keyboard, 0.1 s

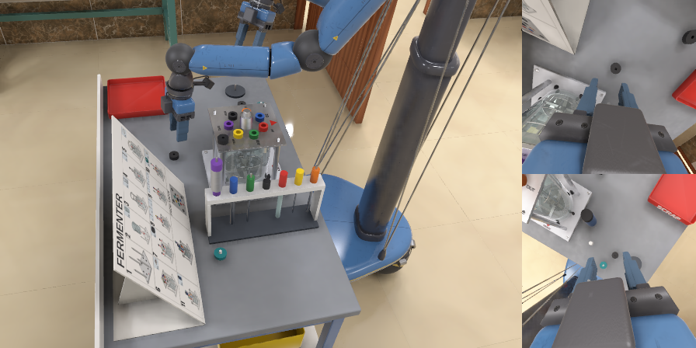R 8 730 1228, -25 91 -34, -80 0 59, 50. L -169 846 970, -8 100 -5, -47 1 88, 40. Base. Camera 959, 5 72 70, 100 -7 0

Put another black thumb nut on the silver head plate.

L> a4 f6 w3 q1
